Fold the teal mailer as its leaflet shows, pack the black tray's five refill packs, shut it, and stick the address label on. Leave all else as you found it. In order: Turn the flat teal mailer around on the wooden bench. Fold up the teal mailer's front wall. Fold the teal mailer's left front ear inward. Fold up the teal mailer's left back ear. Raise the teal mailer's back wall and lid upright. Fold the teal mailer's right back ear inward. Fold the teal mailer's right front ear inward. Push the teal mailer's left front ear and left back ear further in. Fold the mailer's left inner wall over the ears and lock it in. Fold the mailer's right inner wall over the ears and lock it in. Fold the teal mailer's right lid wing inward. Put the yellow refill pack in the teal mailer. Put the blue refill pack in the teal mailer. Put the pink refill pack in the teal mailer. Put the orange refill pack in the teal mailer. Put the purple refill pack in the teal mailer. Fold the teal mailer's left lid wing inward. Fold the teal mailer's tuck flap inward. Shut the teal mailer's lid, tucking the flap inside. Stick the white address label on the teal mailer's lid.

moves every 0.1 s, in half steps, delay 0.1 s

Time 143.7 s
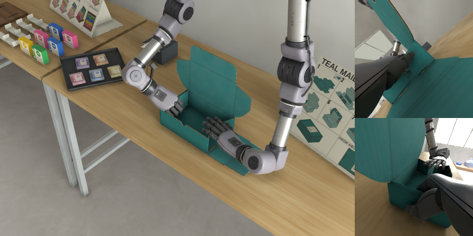C543 R496768559534588533577494436004t520538624i521557625m505556624r488555621l469562609e499691611 L535777515457580543539559429030t555396574i531355595m505346602r480355598l456378585e587689510

R506524508 Li497513514l503508509
R506528508 Li497513514l503508509
R506530508 Li497514514l503508508
R507530510 Li497515515l503508509
R507530510 Lt499500500i497514514l503508509
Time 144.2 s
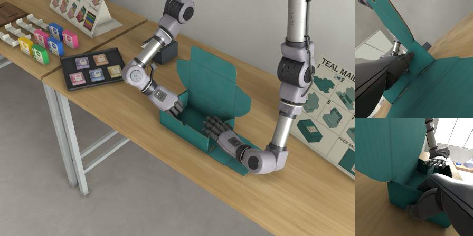C543 R496768559533589532577494436004t520538624i521557624m505556624r488555621l469562609e500691612 L535777515457580543539559429030t555396574i530356596m505346602r480355598l456379586e587689510

Li497515514l503508509
Li497514513l503509510
R507528510t497520492 Li497514513l503509510
R507518510t499529486i499487494m500493497r500497499 Lt498499500i497514512l503509510
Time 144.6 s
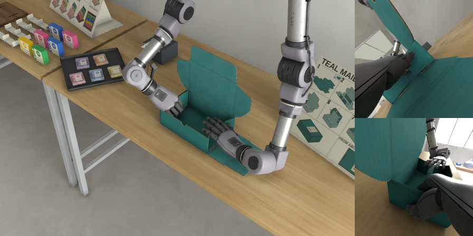C543 R496768559533589532577494436004t520538624i521557624m505556624r488555621l469562609e500691612 L535777515457580543539559429029t556396574i530359599m505346602r480355598l456377584e587689510

R507504510t500532484i499485494m500492497 Lt497499500i497514512l503509510
R507496510r500496499 Lt498499500i497514512l503509510
R506490508t501532483m500492496 Li497512512l503509510
R506484508504502485500i499485493 Li497512511l503509510
